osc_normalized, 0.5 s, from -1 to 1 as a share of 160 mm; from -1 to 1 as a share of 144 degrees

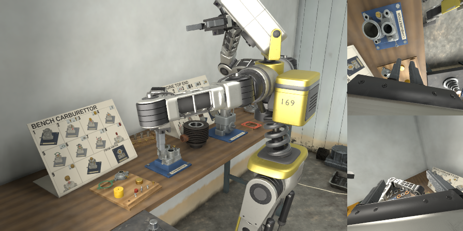R 294 82 1421, 26 96 -7, 95 -27 -15, 110. L 357 258 971, 0 0 -100, -87 50 0, 22. Base. Camera -371 1106 1482, 58 -75 -33, -79 -61 -2

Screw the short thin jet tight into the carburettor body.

[0.000, 0.000, 0.000, 0.000, 0.000, 0.000, -1.00, -0.097, 0.377, -0.073, 0.000, -0.001, 0.407, 0.60, 0.000, 0.000, 0.000]
